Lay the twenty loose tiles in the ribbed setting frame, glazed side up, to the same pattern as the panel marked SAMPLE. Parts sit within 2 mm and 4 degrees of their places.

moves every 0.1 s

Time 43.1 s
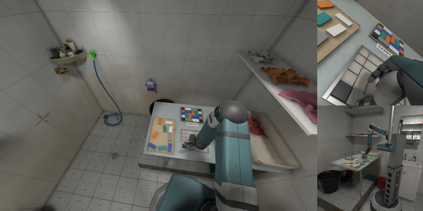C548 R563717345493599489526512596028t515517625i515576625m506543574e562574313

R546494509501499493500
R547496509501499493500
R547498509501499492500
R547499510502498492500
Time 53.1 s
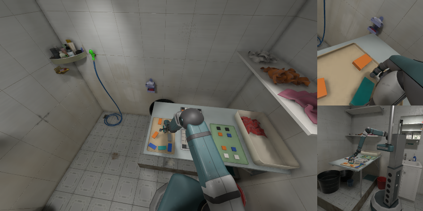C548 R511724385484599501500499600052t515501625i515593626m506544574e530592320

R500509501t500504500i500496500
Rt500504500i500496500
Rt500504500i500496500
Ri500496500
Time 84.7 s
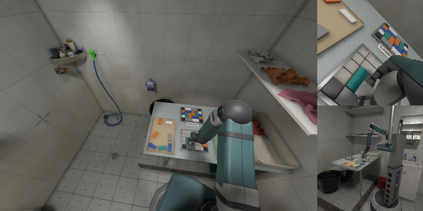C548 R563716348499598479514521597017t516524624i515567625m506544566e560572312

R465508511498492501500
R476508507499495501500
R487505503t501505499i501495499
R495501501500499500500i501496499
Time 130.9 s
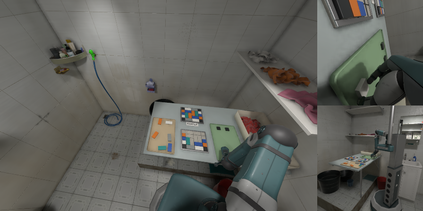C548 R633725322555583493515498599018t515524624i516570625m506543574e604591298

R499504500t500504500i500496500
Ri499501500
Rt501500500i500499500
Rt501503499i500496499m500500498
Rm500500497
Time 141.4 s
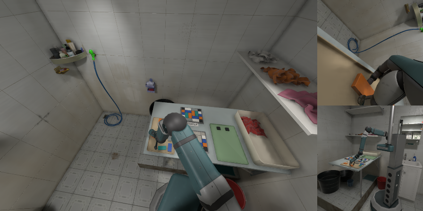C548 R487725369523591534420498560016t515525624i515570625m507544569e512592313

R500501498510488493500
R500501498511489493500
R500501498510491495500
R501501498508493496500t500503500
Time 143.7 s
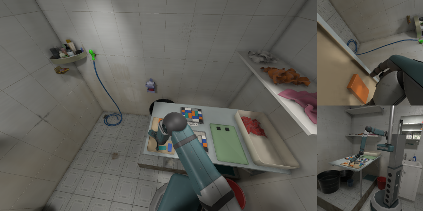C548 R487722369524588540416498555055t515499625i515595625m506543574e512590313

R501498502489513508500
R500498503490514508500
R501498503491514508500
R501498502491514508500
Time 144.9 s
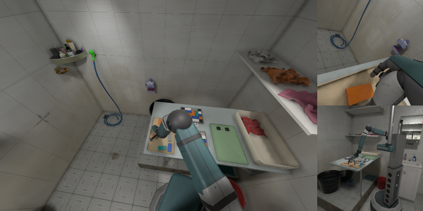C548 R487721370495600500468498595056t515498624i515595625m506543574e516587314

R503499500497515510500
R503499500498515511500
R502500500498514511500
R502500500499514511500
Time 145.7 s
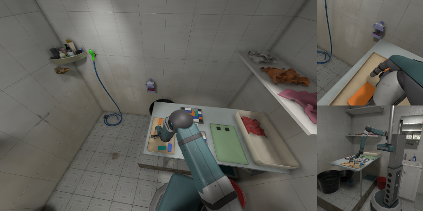C548 R488720370461592506511498599056t515499624i515595625m506543574e518589315

R502501499502511512500
R502500499502508509500
R502500499501505506500
R501500499501503503500
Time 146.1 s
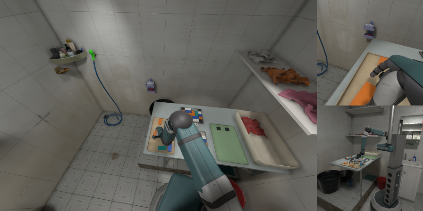C548 R488720370450585513523498597056t515499624i515595625m506543574e518592316

R500500500
R500500500500500500500
hold
R500501500
R500507500
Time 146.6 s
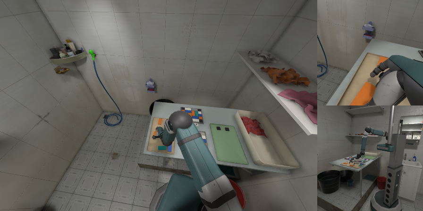C548 R488720370449585514524498597056t515499624i515595625m506543574e518592316

R500513501t500505500i500495500
R500513500
R500508500
R501504500t500505500i500495500
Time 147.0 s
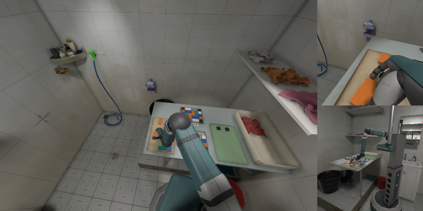C548 R488725370449585514524498597049t515503624i515590625m506543574e517596317

Rt500505500i500495500
Rt500505500i500495500
R500500500t500501500i501500500
Rt500504500i501496500
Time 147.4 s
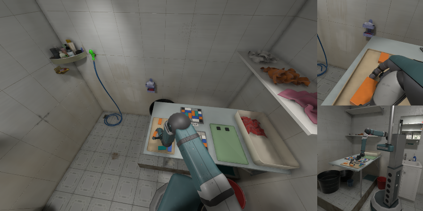C548 R488725370449585514524498597045t515505624i515587625m506543574e517597317

Rt500506500i501494500m500500497
Ri500494500
Rt500507500i500493500m500500497
Rm500500497
Rm500500497
Rm500500497
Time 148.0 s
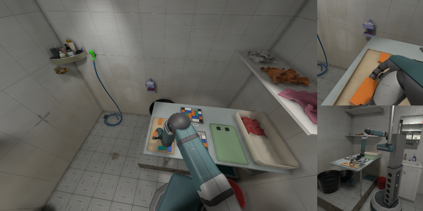C548 R488725370449585514524498597044t516506624i515586625m506543569e517597317

hold
R500500500499497496500m500500497
R499499501499494493500
R499498501498491490500
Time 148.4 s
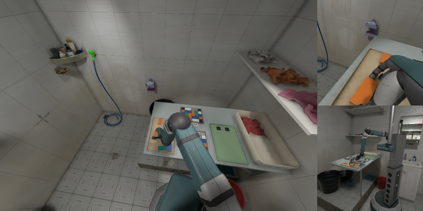C548 R488725370454588510518498598044t516506624i515586625m507543566e517596317

R498498501498489488500
R498498501499487487500
R498499501500486487500
R498499501500486488500
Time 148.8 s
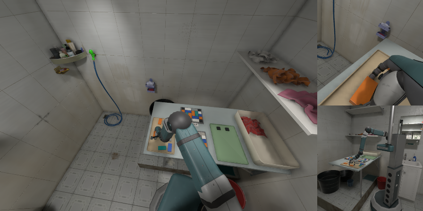C548 R488725370471596501498498600044t516506624i515586625m507543565e517593316

R498499501500486488500
R498499500501486489500
R498500500502486489500
R498500500502486490500
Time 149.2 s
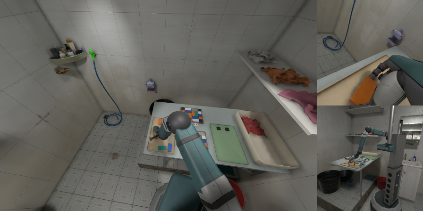C548 R488725370488599499477498597044t516506624i515586625m507543565e516591315

R498500500503486490500
R498500499504485490500
R498500499504485490500
R498500499504485490500
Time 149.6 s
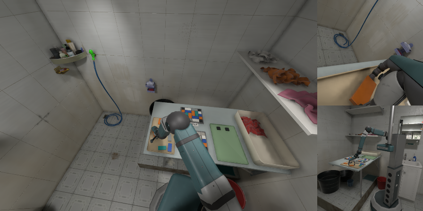C548 R487725370501600502458498591044t516506624i515586625m507543565e515591315

R499500499505486491500
R499500498505488493500
R499499498504491494500
R500493499502495497500
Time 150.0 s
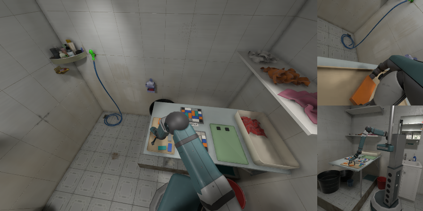C548 R487725370512599511442498581044t516506624i515586625m507543565e514591314

R501487500
R508483499499501500500
R517482497499503500500
R530483494499505500500
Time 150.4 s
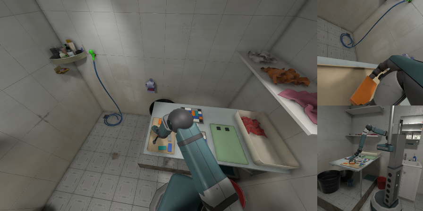C548 R492718369513599510444499583044t516506624i515586625m507543565e516584313

R542487492498508499500
R549491492497510499500
R551494491497510499500
R553496491497511499500
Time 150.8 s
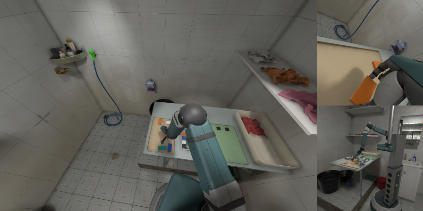C548 R513714364514599504456502590044t516506624i515586625m507543565e526577313

R554497491497511499500
R554499491497512499500
R554500491497512500500
R554501491497512500500
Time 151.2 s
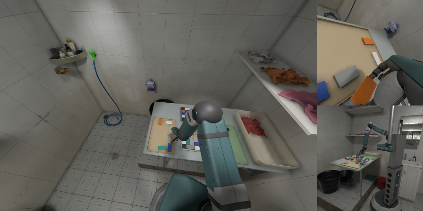C548 R535714360514599498473506596044t516506624i515586625m507543565e539574314

R554501491497512500500
R555503491497513500500
R554504491497513500500
R551506491497512500500
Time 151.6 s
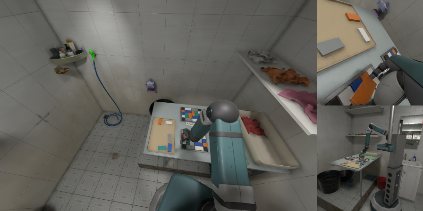C548 R557715356513599491491511599044t516506624i515586625m507543565e553574314

R546508491498511500500
R536509493499509500500
R525508496499506500500
R514505498
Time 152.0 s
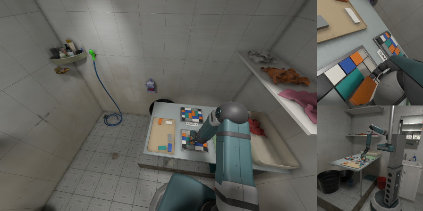C548 R569719353511599487503513599044t516506624i515586625m507543565e562576314

hold
hold
hold
hold
hold
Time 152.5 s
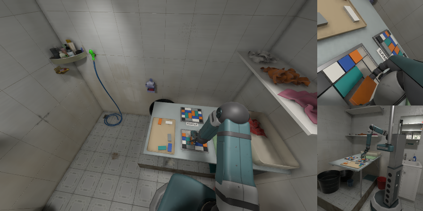C548 R570719353511598487503513599044t516506624i515586625m507543565e563577314

R498502500503499499500
R497505500505499499500
R498507499503499499500
R500508499
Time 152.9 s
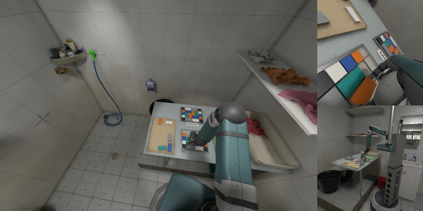C548 R570721353513599491502508600044t516506624i515586625m507543565e563579315

R500506500
R500504500
R499502501
R498501502
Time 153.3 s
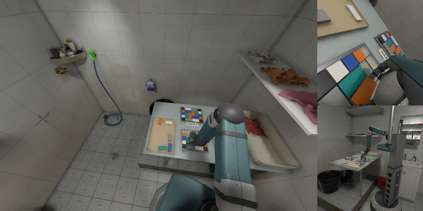C548 R569723353513599492501508600044t516506624i515586625m507543565e563581316

hold
R499500501t501505500i500495500m500501500
Rt500502500i500498500m500501500
Rt500499500i500501500m500499500
Rt500497500i501504500m500499500
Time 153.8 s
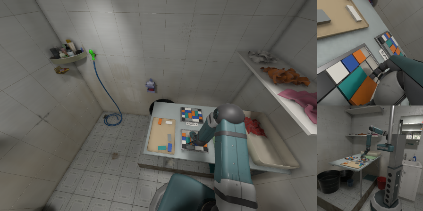C548 R569723353513599492501508600046t516504624i515587625m507544565e563581316

Rt500496500i501505500
hold
Rt500499500m500500503
Rm500500506
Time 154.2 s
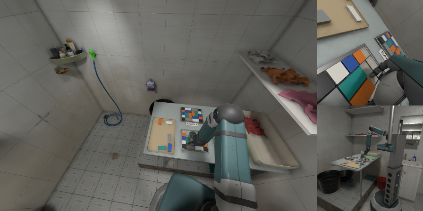C548 R569723354513599492501508600051t516502624i516591625m507543567e563581316

Rm500500506
Rm500501505
Rm500501503
Rm500500502
hold
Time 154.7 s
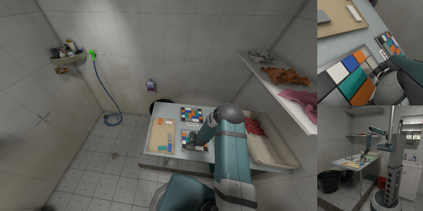C548 R569723354513599492501508600051t516502624i516591625m507543573e563581316

R500499500m500500501
R500494500
R498489500500500500500t500507500i500493500
R493488504500497499500t500513500i500487500
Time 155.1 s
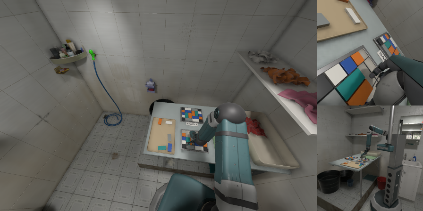C548 R568720354513599492501508600046t516505624i516588625m507544574e562579315

R486490510501493498500i499487500
R477493517501488496500t500503500i500497500
R470494521502485495500t500505500i500495500m500500497
R466494523503484495500t500503500i500499500m499500500
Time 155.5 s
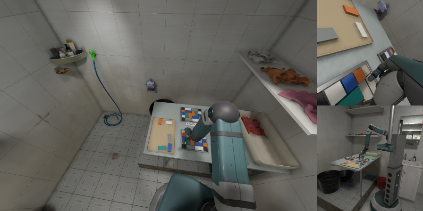C548 R558717362520598497483506598032t516514624i515578625m506544573e556577315

R465495523503483494500i500498500m500500501
R464497524503483494500i500497500m500500501
R463498524504483494500t500505500i500494500m500500497
R463498524505483494500t500501500i500501500m500500501
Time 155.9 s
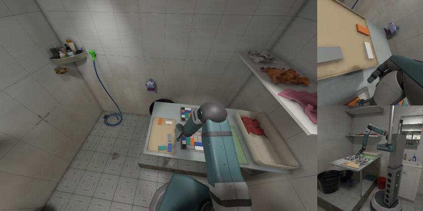C548 R544715373529595508459505591026t516518624i515574625m506544572e546578316

R463499524505484494500i500502500m500500501
R463500524505484494500
R462501524506484494500t500499500i500501500
R463502524508485494500
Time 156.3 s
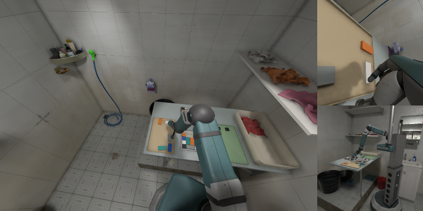C548 R529715384534591523439503579028t515517624i515577625m506544574e537583318

R463502523508485494500
R464503522509485493500
R465504522510486493500
R465504522511486494500
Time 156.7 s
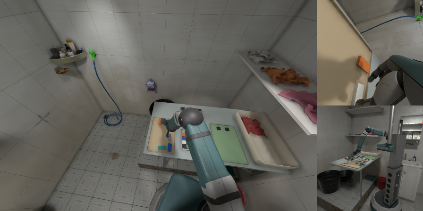C548 R516716394536584540425501566029t515517624i515577625m506544574e529590319

R466505521511487494500
R470506519511488494500
R474508517511490495500
R479508512509492496500
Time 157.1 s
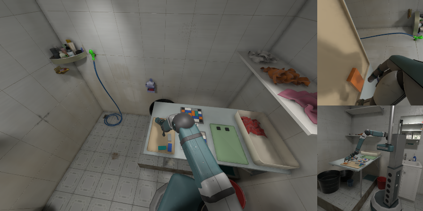C548 R502719404535572561414499551029t515517624i515577625m506544574e523600320

R486507508507495497500
R492504503
hold
R499500500
R500500500500500500500
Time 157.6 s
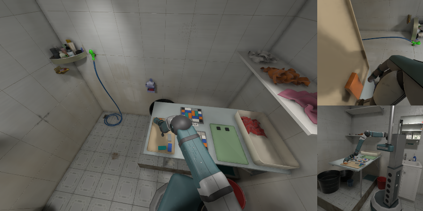C548 R499720406534568565412498548029t515517624i515577625m506544574e521605320

R500501500
R500507499
R499513499501500500500t500505500i500495500
R499513500
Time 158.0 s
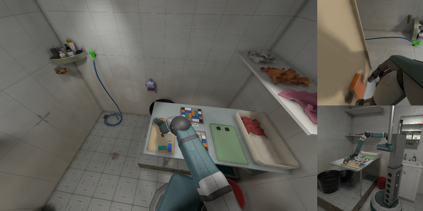C548 R499723406534568565412498548028t515517624i515576625m506544574e521608320

R500509500i500495500
R500504499500500500500t500504500i500495500
Rt500504500i500495500
Rt500504500i500495500
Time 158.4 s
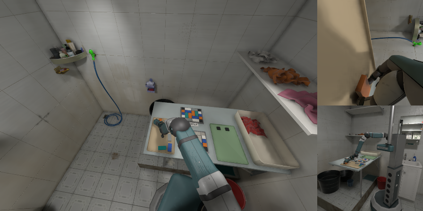C548 R499726406534568565412498547020t515522624i515570626m506544574e521610320

Rt500501500i500499500
Rt500504499i500495499m500500499
Rt500505499i500494499m500500497
Rt500507499i500493499
